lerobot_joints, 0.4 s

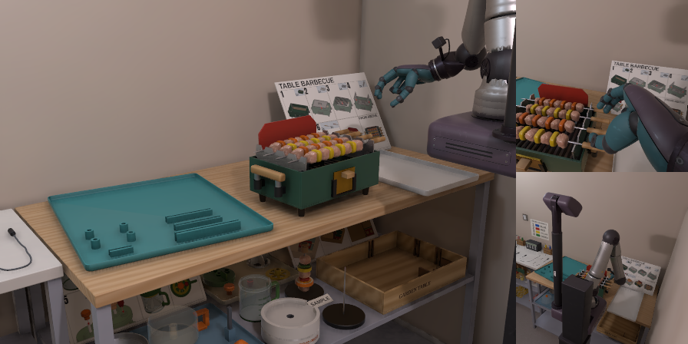R joints 35 18 -1 140 -76 -57 63, 416 -14 265, 27 59 -76, 95 -6 29, 45, tips 15 17 124, 24 77 125, 6 77 125, -10 40 65, -21 39 60. Torso joints 760. Base. Camera -625 1162 520, 78 -56 -29, -58 -81 -1
{"j1.pos": 35.0, "j2.pos": 18.2, "j3.pos": -1.0, "j4.pos": 140.0, "j5.pos": -76.4, "j6.pos": -57.1, "j7.pos": 63.3, "grip.pos": 47, "thumb_x.pos": 15.2, "thumb_y.pos": 16.9, "thumb_z.pos": 124.1, "index_x.pos": 23.7, "index_y.pos": 76.6, "index_z.pos": 125.1, "middle_x.pos": 6.0, "middle_y.pos": 77.0, "middle_z.pos": 125.2, "ring_x.pos": -9.8, "ring_y.pos": 40.3, "ring_z.pos": 65.4, "little_x.pos": -21.5, "little_y.pos": 38.9, "little_z.pos": 59.8, "t1.pos": 759.5, "forward.pos": 0.0, "left.pos": 0.0, "turn_left.pos": 0.0}

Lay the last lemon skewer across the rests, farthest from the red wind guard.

{"j1.pos": 38.9, "j2.pos": 17.0, "j3.pos": -4.3, "j4.pos": 137.3, "j5.pos": -85.9, "j6.pos": -60.0, "j7.pos": 69.8, "grip.pos": 47, "thumb_x.pos": 15.3, "thumb_y.pos": 16.8, "thumb_z.pos": 124.2, "index_x.pos": 23.6, "index_y.pos": 76.0, "index_z.pos": 125.0, "middle_x.pos": 6.0, "middle_y.pos": 77.7, "middle_z.pos": 125.3, "ring_x.pos": -9.8, "ring_y.pos": 40.3, "ring_z.pos": 65.7, "little_x.pos": -21.2, "little_y.pos": 38.9, "little_z.pos": 59.9, "t1.pos": 759.5, "forward.pos": -0.1, "left.pos": 0.0, "turn_left.pos": 0.0}
